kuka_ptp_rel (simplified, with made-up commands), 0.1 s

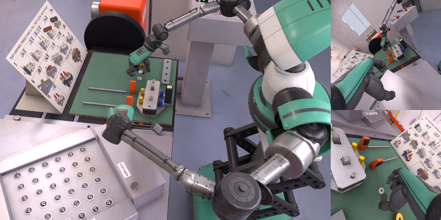R joints 116 71 -122 99 94 -36 -1, 557 -315 36, -1 0 -100, 89 46 -1, 19, tips 17 23 106, 17 69 107, 7 44 74, -10 40 66, -21 39 59. L joints 100 47 -84 81 130 -67 -61, 561 117 178, 1 -21 -98, -4 98 -21, 67, tips 15 -6 125, 24 -88 126, 6 -88 125, -10 -40 66, -21 -39 59. Torso joints 201. Base. Camera 480 752 951, -4 -68 -73, -100 -2 7

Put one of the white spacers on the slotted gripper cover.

R: PTP_REL {A1 -0.06, A2 0.04, A3 -0.03, A4 0.08, A5 -0.14, A6 0.08, A7 0.10}
R: GRIP(18.8)
L: GRIP(67.6)
